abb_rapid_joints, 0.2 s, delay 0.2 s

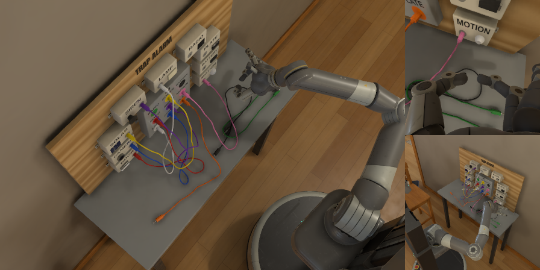R joints 78 82 107 113 110 -74 -53, 678 -104 94, 64 21 -74, 38 -92 6, 19, tips 0 -22 158, 30 124 157, 0 20 160, -30 125 157. Torso joints 496. Base. Camera 234 574 1490, 26 -28 -92, -70 -71 3
MoveAbsJ [77.9,82.1,107.0,113.0,110.1,-74.0,-53.1], vmax, fine, tool0;
g_MoveTo 18.5;
Set_thumb [0.0,-22.2,158.3];
Set_index [30.3,124.4,156.7];
Set_middle [0.0,19.6,160.1];
Set_ring [-30.3,124.7,156.9];
Set_torso [495.8];
Set_base [0.0,0.0,0.0];

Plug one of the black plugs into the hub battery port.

MoveAbsJ [69.8,80.1,102.8,94.9,130.4,-92.0,-74.7], vmax, fine, tool0;
Set_thumb [0.0,-22.1,158.3];
Set_index [30.3,124.9,156.4];
Set_middle [0.0,19.6,160.6];
Set_ring [-30.3,124.7,156.8];
Set_base [0.1,0.0,0.0];
